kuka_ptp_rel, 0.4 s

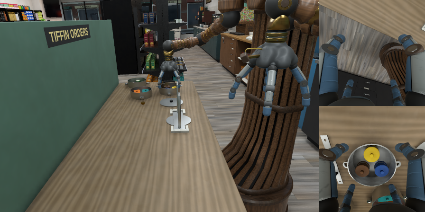R joints 93 70 -105 129 65 -92 10, 446 -434 71, 0 0 -100, 89 46 0, 179, tips 0 -99 179, 100 0 179, 0 100 179, -99 0 179. L joints 105 79 -78 133 90 -106 169, 377 538 278, 0 0 -100, 79 -61 0, 195, tips 0 110 179, 110 0 179, 0 -110 179, -110 0 179. Torso joints 346. Base. Camera 863 1109 537, -19 -91 -38, -97 23 -5

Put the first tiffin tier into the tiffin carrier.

R: PTP_REL {A1 0.19, A2 -0.90, A3 -2.42, A4 -1.38, A5 -2.18, A6 1.72, A7 -0.60}
R: GRIP(179.3)
